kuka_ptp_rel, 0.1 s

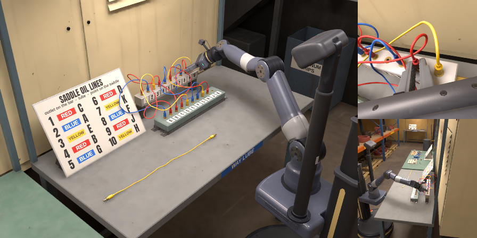R joints 8 54 37 47 57 -63, 805 39 996, 61 54 -58, 66 -75 -1, 10. Torso joints 368. Base. Camera -729 1206 1937, 68 -49 -54, -59 -81 0

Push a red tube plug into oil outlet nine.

GRIP(0.4)
